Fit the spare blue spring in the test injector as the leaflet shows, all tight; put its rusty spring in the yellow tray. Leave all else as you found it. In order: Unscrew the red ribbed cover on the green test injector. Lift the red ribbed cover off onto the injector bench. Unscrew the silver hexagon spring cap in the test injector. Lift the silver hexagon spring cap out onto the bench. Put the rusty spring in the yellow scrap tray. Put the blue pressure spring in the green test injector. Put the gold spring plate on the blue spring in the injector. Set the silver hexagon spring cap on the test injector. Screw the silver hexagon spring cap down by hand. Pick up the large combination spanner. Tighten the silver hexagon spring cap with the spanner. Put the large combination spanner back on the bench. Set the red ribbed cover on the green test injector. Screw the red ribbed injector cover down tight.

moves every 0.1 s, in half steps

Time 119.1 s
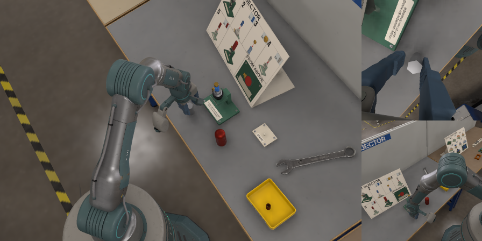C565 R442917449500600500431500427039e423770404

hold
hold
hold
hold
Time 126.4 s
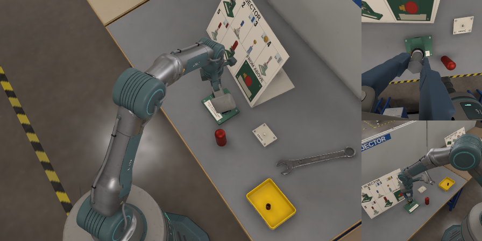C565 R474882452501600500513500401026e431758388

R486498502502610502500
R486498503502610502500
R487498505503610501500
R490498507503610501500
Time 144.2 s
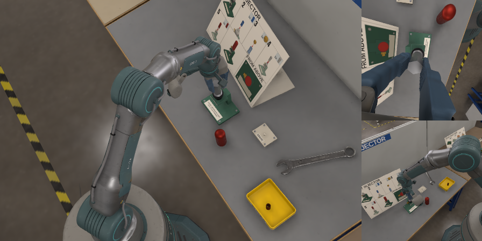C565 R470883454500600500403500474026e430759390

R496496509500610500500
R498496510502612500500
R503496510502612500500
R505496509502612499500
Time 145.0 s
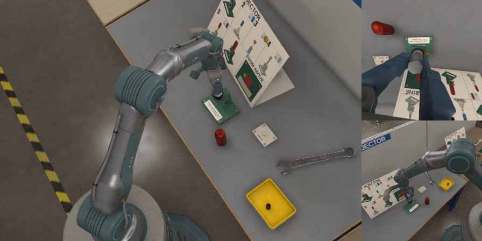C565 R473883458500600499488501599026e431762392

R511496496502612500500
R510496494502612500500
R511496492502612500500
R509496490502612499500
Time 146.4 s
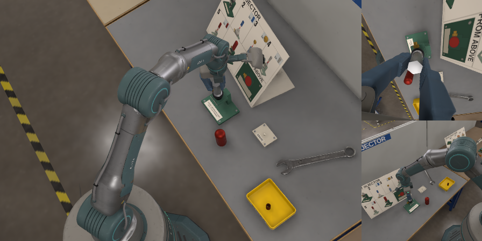C565 R477883455500600500600500504026e434762391

hold
hold
hold
R500490498
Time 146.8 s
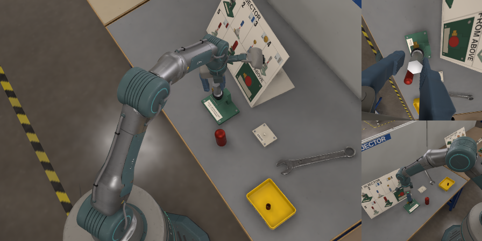C565 R477883455500600500600500503040e434761391

R504482498
R504466498
R502452496
R512448490500478500500
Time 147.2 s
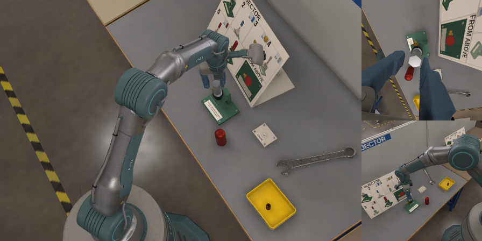C565 R478877455500600500600500503040e433759389

R535460477500440498500
R552484467500412496500
R557506463501398496500
R555518462502394496497
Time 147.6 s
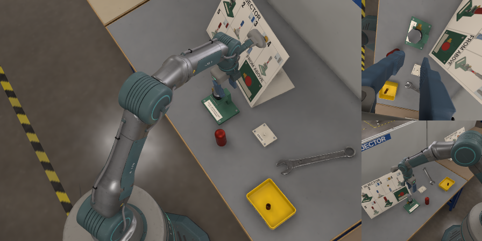C565 R489873448502600501575498566040e436758385

R555524459504392498500
R552528456504392499500
R552530454503392498500
R550530454504394499500
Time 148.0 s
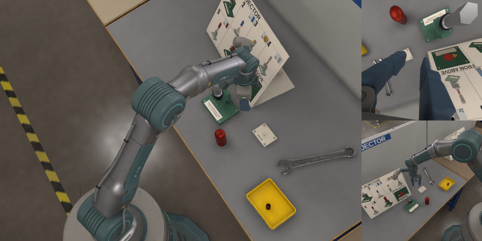C565 R501880439500600505503495600037e444760381

R549532450504394500500
R551532446504392500500
R552530445504392501500
R553532442501394503500
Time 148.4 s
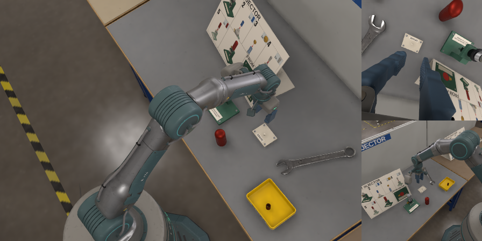C565 R511887430495600507437492577037e453765377

R555532439500392503500
R558532438501392502500
R560532436501394502500
R560532436499394502500
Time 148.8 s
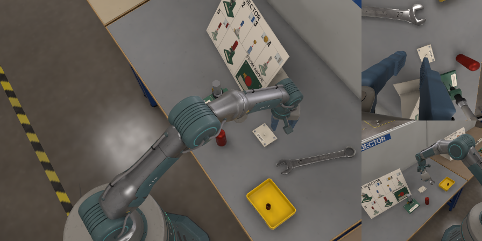C565 R525895415489599501401489498037e464775374

R563532437498392502500
R567532436496392501500
R571534438496392500500
R574536441496394499500
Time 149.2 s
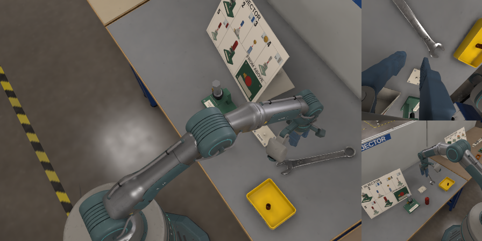C565 R540903402490599491434486426037e473787371

R575538442494394500500
R574542446494396499500
R573550451497400497500
R558548463497422496500
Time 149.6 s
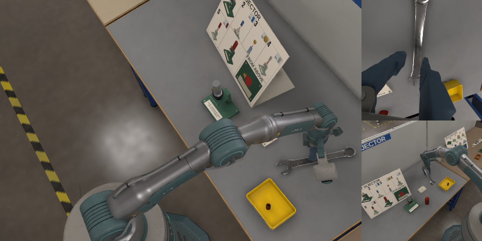C565 R556914391499599484503484401037e480800368

R534540478498454496500
R513526492499480496500
R502510498499494496500
hold
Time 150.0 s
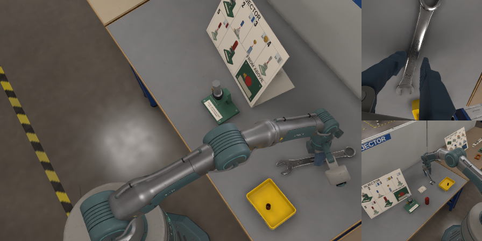C565 R559919389503599483517483403037e482806367

R498496500500500498500
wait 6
R498496500
hold
hold
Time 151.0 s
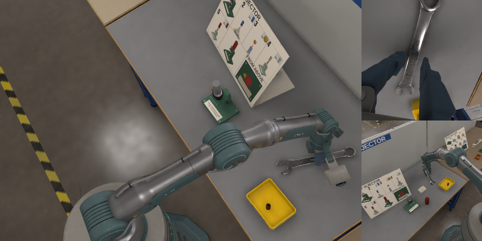C565 R559918389503599483517483403037e482805367

hold
R498500501
R496504501500498500500
R496508501
R498508501500498500500
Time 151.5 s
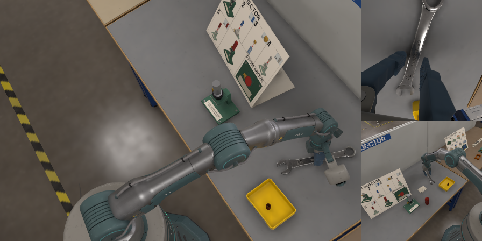C565 R559920390503599483518483403037e482806368

R498508501500498500500
R498508501
R498508500
R496508499
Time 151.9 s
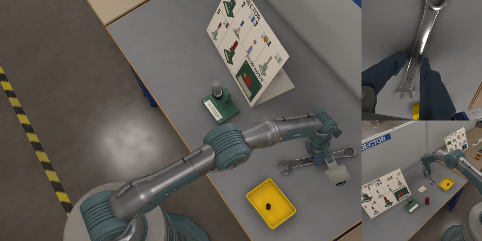C565 R559922390503599483518483403037e482808368

R497508497
R499510498
R499510498
R499498498
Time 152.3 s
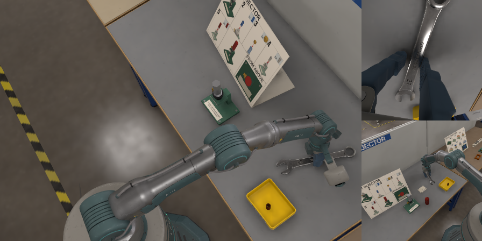C565 R559924390503599483519483403036e483810368

R499496498
hold
hold
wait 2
R497498503500500500492
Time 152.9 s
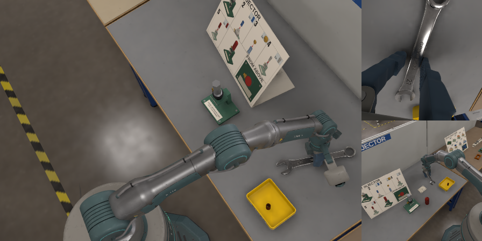C565 R559924390503599483519483403037e483810368

R496500507
hold
R498502501
hold
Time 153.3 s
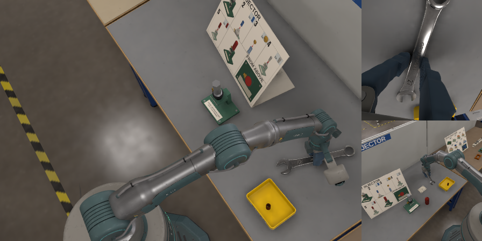C565 R559924391503599483519483403029e482811369

R496500499500500500472
hold
hold
hold
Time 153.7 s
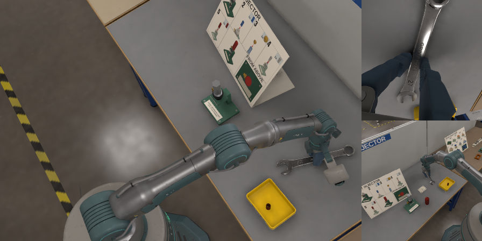C565 R559925391503598483518483403025e482811369

hold
hold
R496484499
R496468499
R486444507500506498500
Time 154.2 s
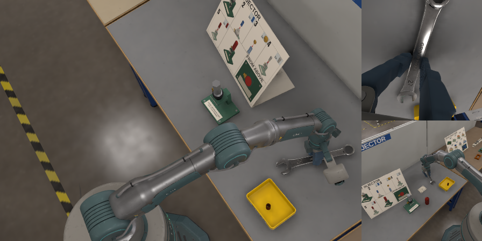C565 R559922391503598483519483403025e482808369

R471428515500514500500
R457422527500520500500
R447424532500526502500
R435426539500532502500
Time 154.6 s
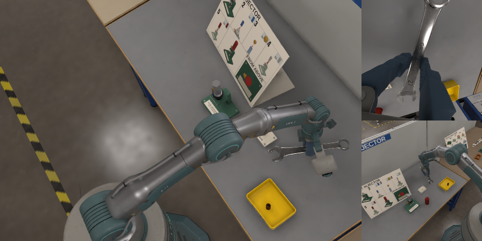C565 R551908397501598483504483402025e476794371

R427426545500536502500
R422426549502538502500
R418424551502540502500
R417424552500542502500
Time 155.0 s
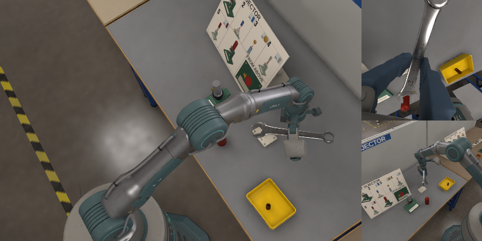C565 R535893407497599483476483404025e467779374

R416424551500542502500
R416428550501540504500
R419430551501540502500
R422436551501538502500
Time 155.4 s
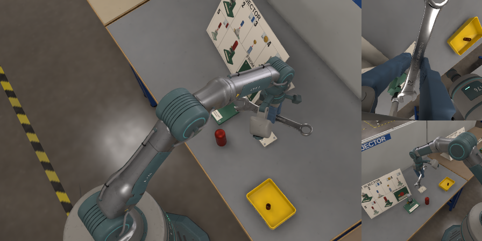C565 R517878419492599485448483417025e456768377

R425448546501536502500
R443484534502526503500
R463522520502516503500
R477536513
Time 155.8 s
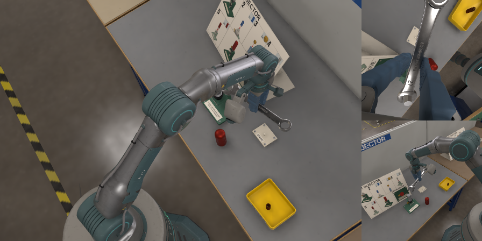C565 R505873426489598487433483428025e450764379

R485526507
R490510501
hold
hold
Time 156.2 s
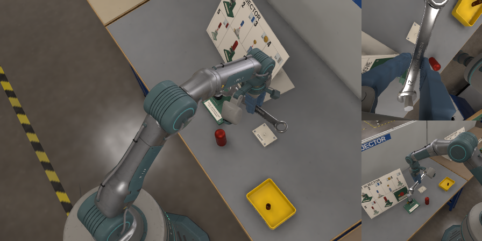C565 R503879428488598488432483429025e450765381

R499494498
hold
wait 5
R497496497500502500500
R492496497
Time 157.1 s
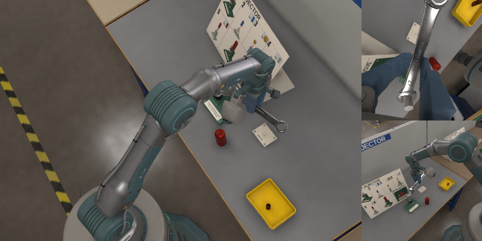C565 R503879428488598488431482430025e450765381

R488496495502504499500
R486496493502504499500
R488496492500504500500
R489494497500504500500
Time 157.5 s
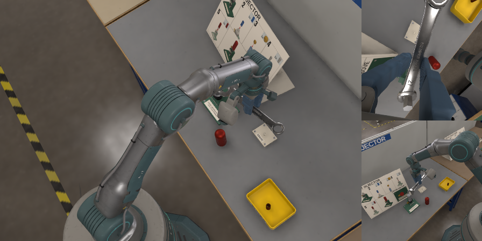C565 R500880427488599488429483431025e449764380

R487494498500504500500
R487494498500504500500
R487496498
R487496501501502501500
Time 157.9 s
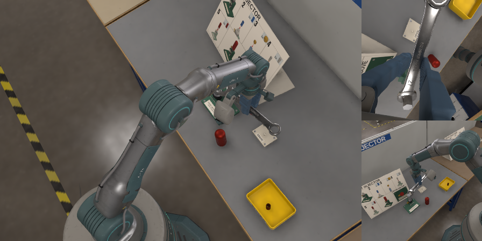C565 R498879427488598488427483434025e448763380

R490496501
R493494504
R499494507501496499500
R501494510501492499500
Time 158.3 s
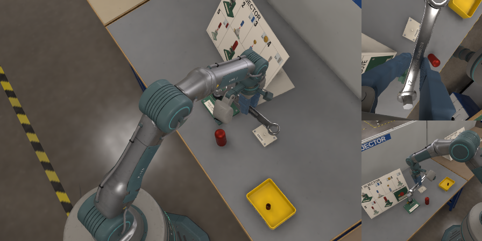C565 R498879428488598488428482433025e447763381

R500496511503490500500
R494496511501492501500
R491496508
R490494506502498499500
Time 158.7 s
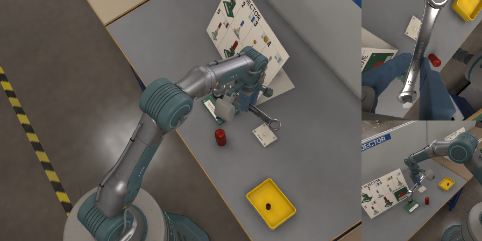C565 R497880430488598487432482429025e447764382

R490494503
R489494502
R485496505
R482496507
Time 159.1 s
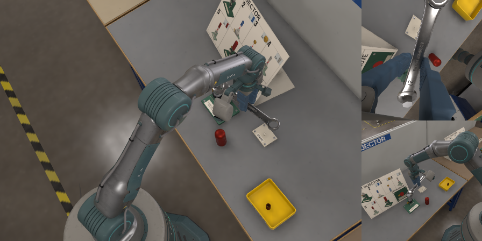C565 R497879431489598487431483430025e446763382

R499494498
R499496498
hold
hold
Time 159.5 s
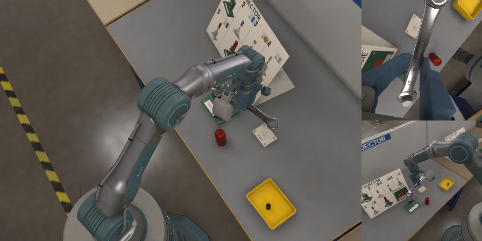C565 R496879431489598487432483429025e446763382

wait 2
R500494497
R497494500
R493494501
R490496503
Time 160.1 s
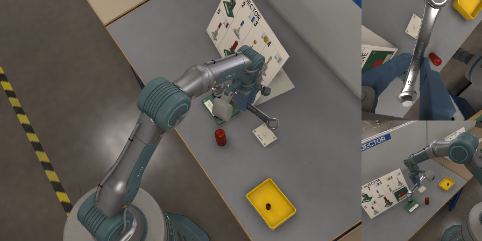C565 R496879431488598487432483429025e446763383

R487496503
R485496505
R484496506
R499496498
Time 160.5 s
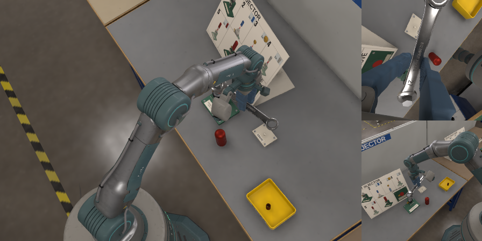C565 R496879431489598487431483430025e446763383

hold
hold
hold
hold
hold
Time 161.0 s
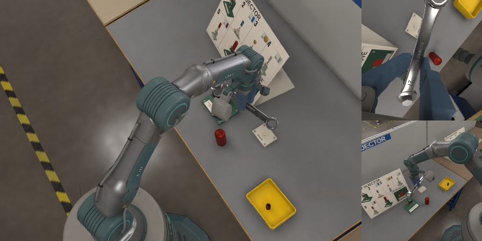C565 R495880431488598487432483429025e446763383

R500494497
R500494500500498500500
hold
R494496502
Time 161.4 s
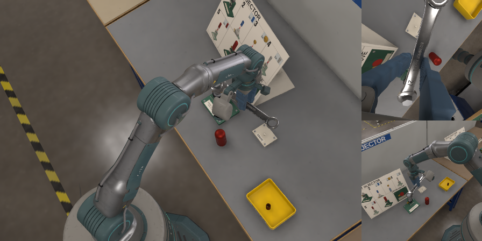C565 R496879432488598487432482428025e446764383

R491496502
R490494503
R491494502
R494494500503500500500
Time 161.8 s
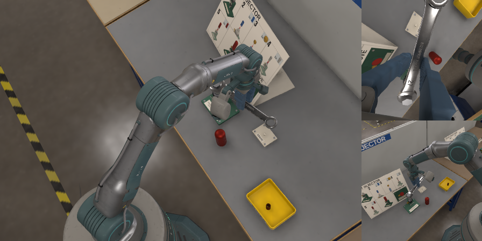C565 R494880432489598487432483429025e445763383

hold
R496494501
hold
R495494497501502502500
R492494494501508502500
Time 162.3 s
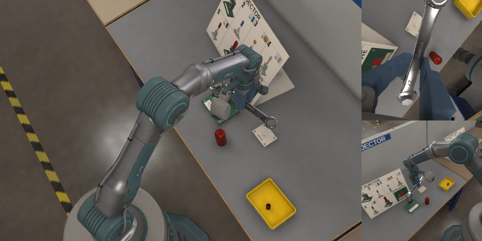C565 R494880432489599487432483429025e445763383

R487494488501516502500
R478496482501524501500
R472496479503530500500
R471496481503530500500
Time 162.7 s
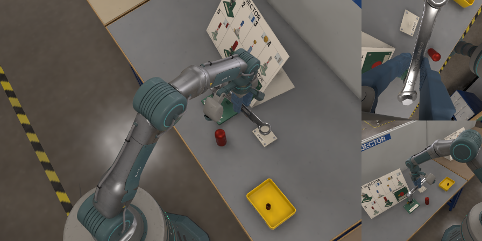C565 R491879429487599489421483440025e444760381

R472496481502530501500
R469496481499532502500
R468496483499532502500
R465496484501532503500
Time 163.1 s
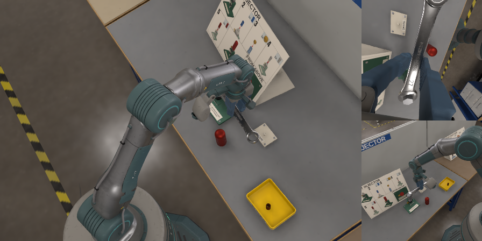C565 R485879426485599493410484459025e441756378

R465498486502532501500
R464498488501532503500
R463498490499532502500
R461498491499534502500
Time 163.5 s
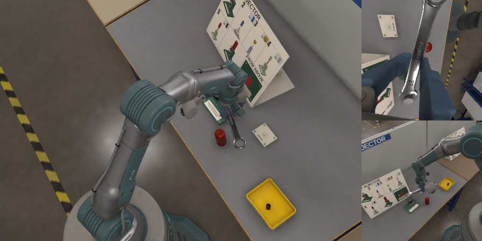C565 R479879425485599497404484479026e438752375

R460498493499534502500
R460498496499534504500
R458498498499534504500
R458498500500534504500
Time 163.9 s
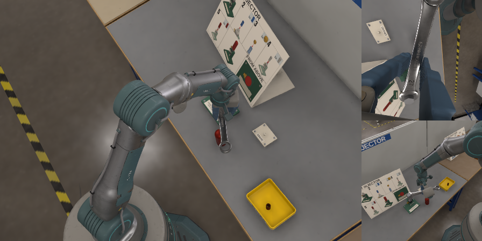C565 R472879424484599500401484501026e435749374

R458498502500534504500
R456498505500532504500
R456498505502532504500
R455498508502534504500
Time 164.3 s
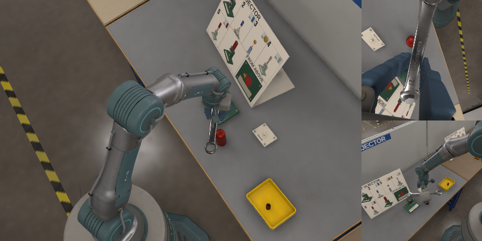C565 R466879425485599504404484523027e431747372

R457498510501530504500
R465500509499522504500
R473500506499514504500
hold
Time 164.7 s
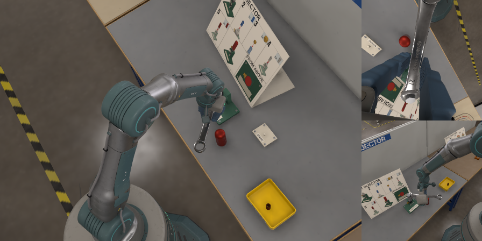C565 R462879427486599507408484537027e429745372

R480500503
hold
hold
hold
R495500498499492503500
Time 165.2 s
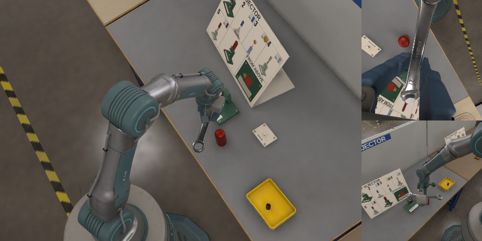C565 R462879427485599507409484538027e428745372

R504498492499482503500
R506498494501488502500
hold
hold
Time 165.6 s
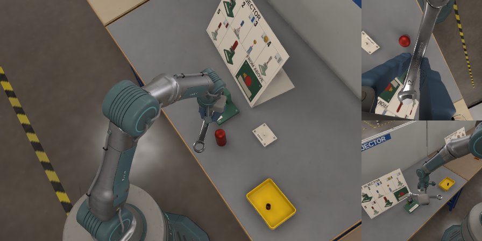C565 R462880426483598506406482530025e430746372

hold
hold
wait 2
R501496498500500498500
R503496495500498498500
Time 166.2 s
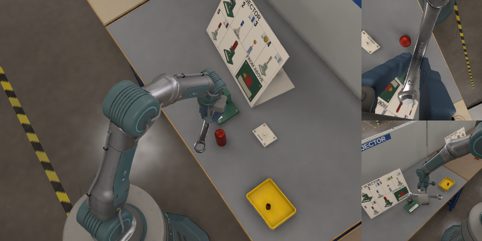C565 R463880426484599506406483528025e430746373

R502496493
R502496489
R501496485
R500494482
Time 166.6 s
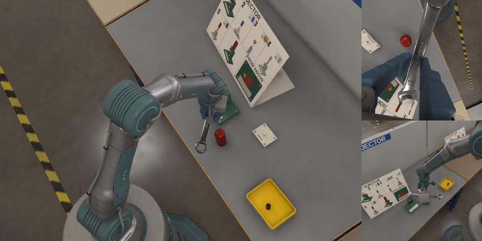C565 R463880426483598506405482527025e430746372

R499494496500502500500
hold
hold
hold
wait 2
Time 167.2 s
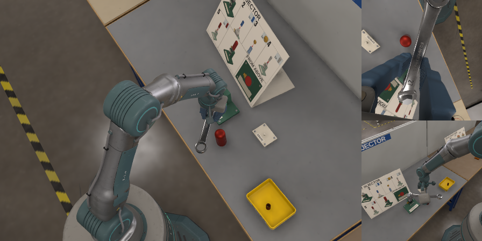C565 R463880426483598506405482527025e431746372

R501496496498502498500
R503496495498500498500
R505496493
R504496489
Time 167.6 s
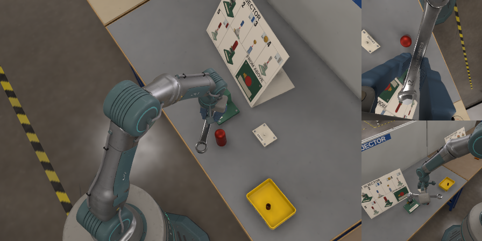C565 R463880426483598506405482527025e431747372

R503496485
R502496481
R499494496500500498500
hold
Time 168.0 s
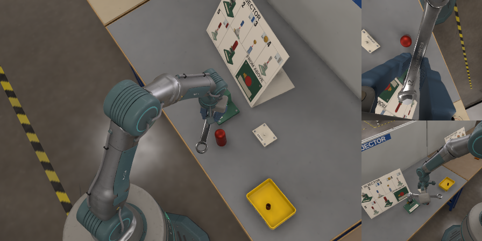C565 R463880426483598506405482527025e431746372

hold
R501496496
hold
hold
R501496496498502498500
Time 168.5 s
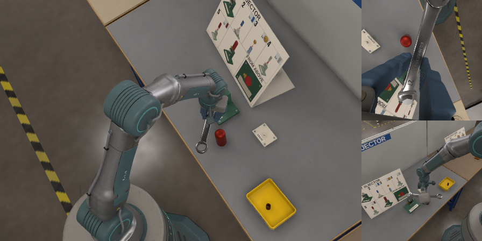C565 R463880426483598506405482526025e431747372

R499496496498504498500
R497496495498506498500
R498496490
R499496488
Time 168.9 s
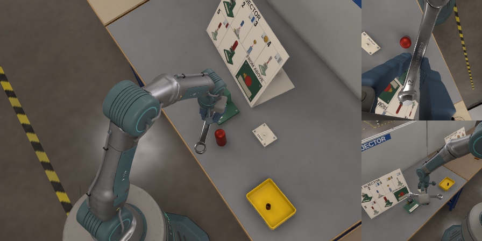C565 R463880425483599505406483528025e430746372

R501494487
R501494485
R501494485
R501494487
